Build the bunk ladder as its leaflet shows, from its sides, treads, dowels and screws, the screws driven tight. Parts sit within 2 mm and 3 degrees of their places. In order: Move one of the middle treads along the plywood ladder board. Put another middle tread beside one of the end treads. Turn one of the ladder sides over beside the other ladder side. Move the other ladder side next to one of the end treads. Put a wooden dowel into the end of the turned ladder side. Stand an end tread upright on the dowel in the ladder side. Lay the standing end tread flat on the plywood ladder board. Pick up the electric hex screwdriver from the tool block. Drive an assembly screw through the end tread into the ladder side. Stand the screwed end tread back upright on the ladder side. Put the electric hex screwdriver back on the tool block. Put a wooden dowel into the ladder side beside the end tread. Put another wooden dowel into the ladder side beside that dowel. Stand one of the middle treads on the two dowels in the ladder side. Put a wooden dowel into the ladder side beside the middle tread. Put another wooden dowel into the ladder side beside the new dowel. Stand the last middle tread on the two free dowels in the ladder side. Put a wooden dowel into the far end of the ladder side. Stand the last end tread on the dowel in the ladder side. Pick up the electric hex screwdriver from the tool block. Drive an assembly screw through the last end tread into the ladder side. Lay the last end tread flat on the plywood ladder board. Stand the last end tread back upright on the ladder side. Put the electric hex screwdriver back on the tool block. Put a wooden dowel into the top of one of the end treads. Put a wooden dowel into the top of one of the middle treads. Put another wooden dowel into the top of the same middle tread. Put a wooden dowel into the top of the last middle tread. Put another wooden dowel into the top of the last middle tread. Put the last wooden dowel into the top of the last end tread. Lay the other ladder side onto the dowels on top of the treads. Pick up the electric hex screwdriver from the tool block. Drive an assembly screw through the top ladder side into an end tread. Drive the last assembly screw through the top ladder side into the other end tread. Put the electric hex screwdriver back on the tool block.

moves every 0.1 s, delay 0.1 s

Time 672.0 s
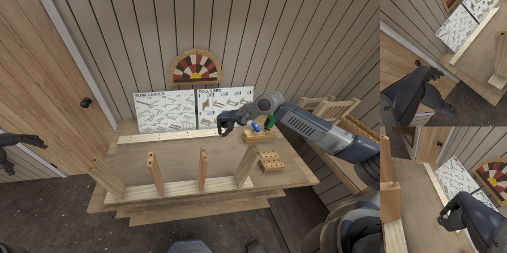C546 R532616352494600494427500568000t515537624i516555626m507544565r490542558l478541552e614573288 L358609315500600500477500403094t515508624i521398626m504399625r488398621l472400605e382600236 E496545

R455478482501500499500
R455479481501501499500
R455479480502501498500e475476526
R454480478502500498500e471473526
R454482476502500498500
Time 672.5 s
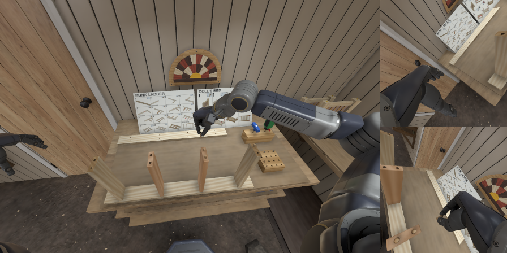C546 R507604342498600497427501569000t515537624i516555626m507544565r490542558l478541552e602559301 L358609315500600500477500403094t515508624i521398626m504399625r488398621l472400605e382599236 E496545

R454484475
R455485474502501499500
R455488474502501499500e456479520
R454491474501500499500e454481518
R454495474501499500500e451489516
